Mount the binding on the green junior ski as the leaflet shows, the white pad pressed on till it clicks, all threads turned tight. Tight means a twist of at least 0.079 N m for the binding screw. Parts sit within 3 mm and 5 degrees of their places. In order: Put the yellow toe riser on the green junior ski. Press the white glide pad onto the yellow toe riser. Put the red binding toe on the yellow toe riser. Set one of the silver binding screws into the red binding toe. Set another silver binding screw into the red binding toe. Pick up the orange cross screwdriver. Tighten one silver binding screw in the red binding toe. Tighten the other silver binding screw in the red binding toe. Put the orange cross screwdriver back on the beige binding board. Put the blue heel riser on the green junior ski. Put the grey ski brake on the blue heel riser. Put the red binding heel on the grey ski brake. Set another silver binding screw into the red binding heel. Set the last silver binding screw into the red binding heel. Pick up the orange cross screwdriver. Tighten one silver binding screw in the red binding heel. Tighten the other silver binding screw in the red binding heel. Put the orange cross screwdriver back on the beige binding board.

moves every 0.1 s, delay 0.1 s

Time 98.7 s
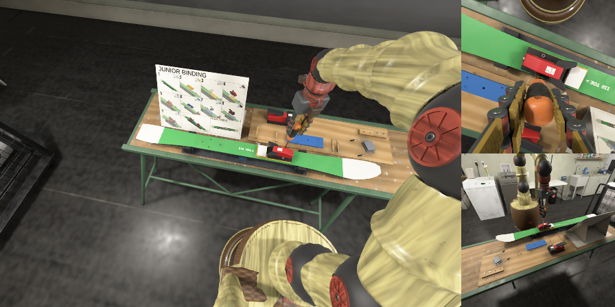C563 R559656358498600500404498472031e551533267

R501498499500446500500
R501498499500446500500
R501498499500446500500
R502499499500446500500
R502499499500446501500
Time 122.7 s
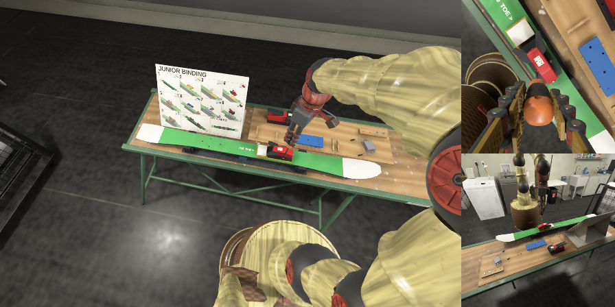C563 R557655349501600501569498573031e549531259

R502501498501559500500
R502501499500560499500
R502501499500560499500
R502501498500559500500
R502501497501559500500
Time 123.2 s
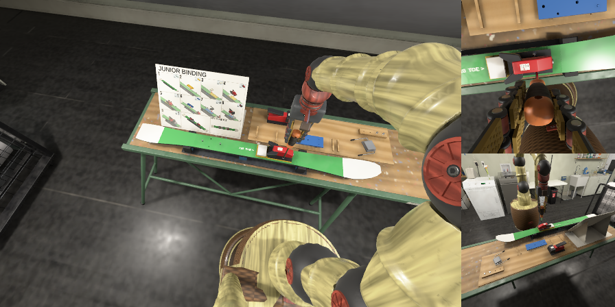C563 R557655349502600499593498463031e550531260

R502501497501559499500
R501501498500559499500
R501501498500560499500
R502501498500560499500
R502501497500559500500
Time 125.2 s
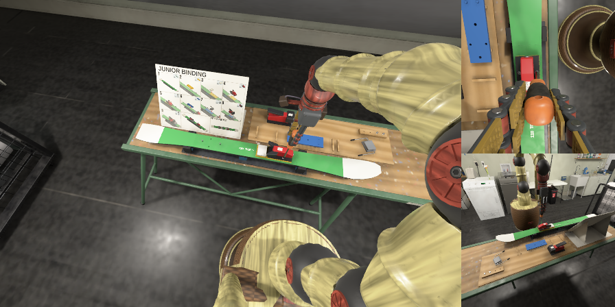C563 R557655348500600498480498402031e550531260

R501499499500441501500
R501499499500441501500
R501498500500442500500
R500498500500442500500
R500498499500441500500
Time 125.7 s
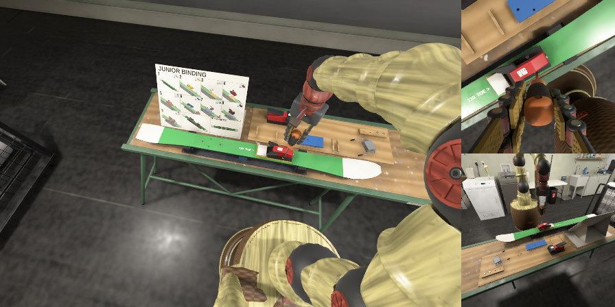C563 R557655348502600499584498445031e549531260

R500499499500441500500
R500498499501442500500
R500498498500442500500
R501498498500441500500
R501499499500441501500
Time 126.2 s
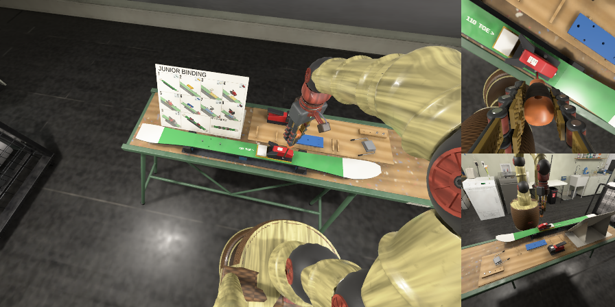C563 R557655348502600501587497549031e549531258

R501499499500442501500
R500498498500442500500
R500498498501441500500
R500498498501445500500
R501501498500465500500
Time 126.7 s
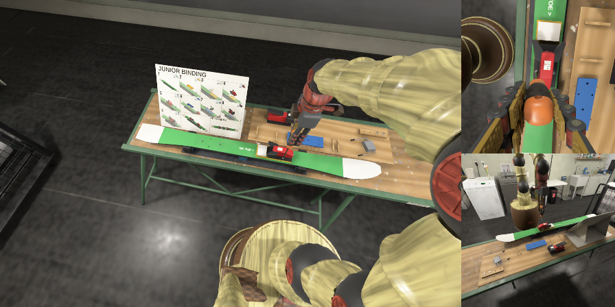C563 R556655348500600503498497600031e549530257

R501502498500491500500
R501502499500522500500
R501501499500546500500
R501501499500557500500
R502501499500559500500
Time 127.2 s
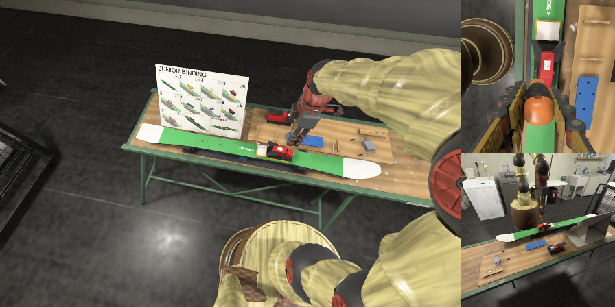C563 R556656348501600503521497598031e549531258

R502501499500560500500
R502501499500560500500
R502501499500560500500
R502501499500560500500
R502501499500560500500
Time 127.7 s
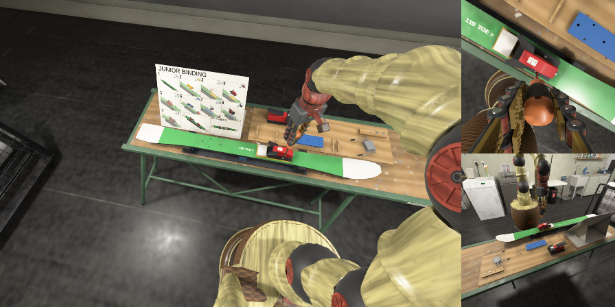C563 R557656348502600501596498527031e549531259

R502501498500559499500
R502501498500559499500
R502501498501560499500
R502501497501560499500
R502501497500560499500
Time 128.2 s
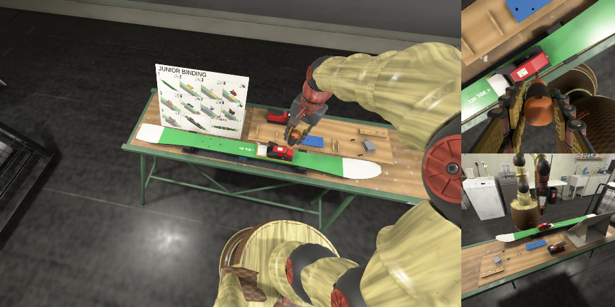C563 R557656348501600498568498427031e550531261

R502501498500560499500
R501501498500560499500
R501501497500559499500
R501501497500559499500
R501501497500560499500
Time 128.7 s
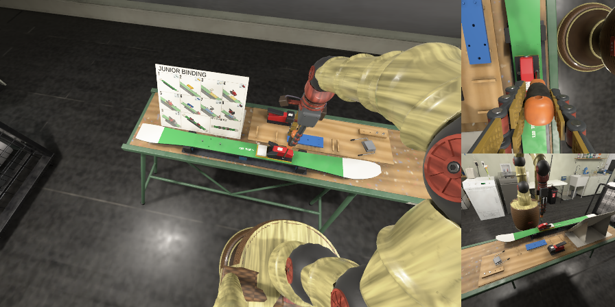C563 R557656348499600498468498405031e550531261

R501501497500560499500
R501501498500560500500
R501501498500556500500
R500501498500536499500
hold
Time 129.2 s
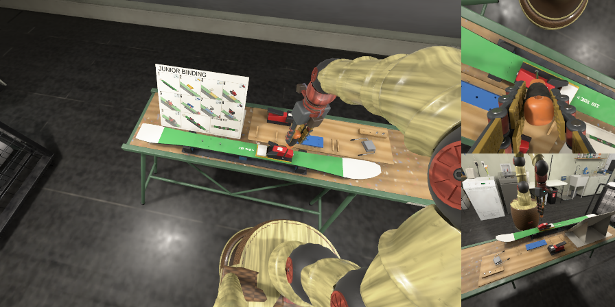C563 R557656348497600500404497472031e550531259

R501501499
R502501499500501500500
hold
R501499498
R501497498500497500500
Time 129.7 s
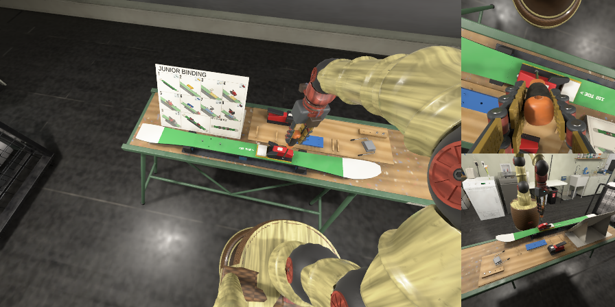C563 R557656348497600500401497484031e550531259

R501496498500478500500
R502497499500458500500
R501498499500448500500
R501498499500446500500
R502498499500446500500
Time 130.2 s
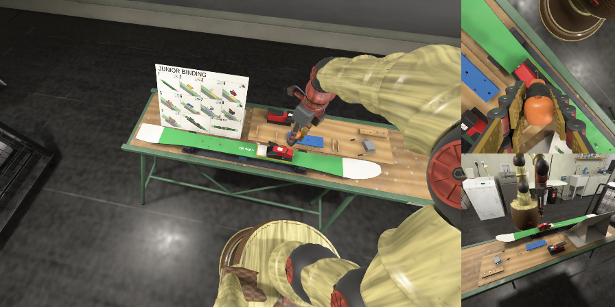C563 R557655348498600499429498430031e550531259

R502498499500446500500
R502498499500446500500
R501498499500446500500
R501499499500446500500
R501499500500446500500
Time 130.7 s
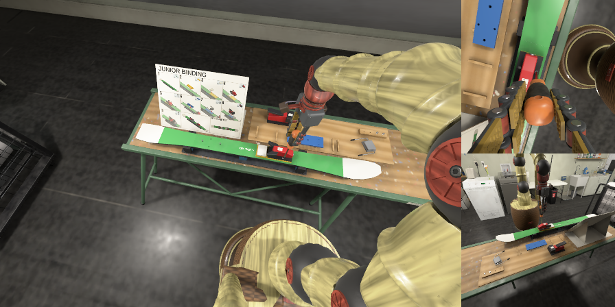C563 R557655348500600498511498401031e550531260

R501499500500446500500
R501498499500446500500
R500498499500446500500
R500498499500446500500
R500499499500446500500
